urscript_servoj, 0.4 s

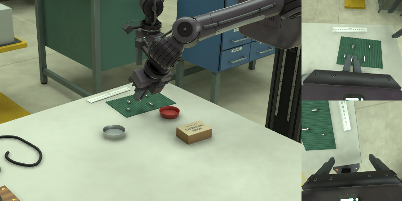R joints 115 33 -116 101 -74 18 156, 489 -151 56, 0 0 -100, 0 -100 0, 110. L joints 105 15 -128 61 -27 47 72, 642 6 50, -1 -58 -82, -100 1 0, 6. Torso joints 661. Camera 1421 1093 670, -54 -72 -43, -80 59 2
servoj([2.0134, 0.5742, -2.0329, 1.7640, -1.2927, 0.3179, 2.7192]) # right
rq_move(0) # right
servoj([1.8338, 0.2579, -2.2323, 1.0703, -0.4786, 0.8250, 1.2568]) # left
rq_move(240) # left
set_torso([0.661])

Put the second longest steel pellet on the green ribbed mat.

servoj([1.8186, 0.2566, -2.2298, 1.0892, -0.4713, 0.8118, 1.2422]) # left
rq_move(255) # left
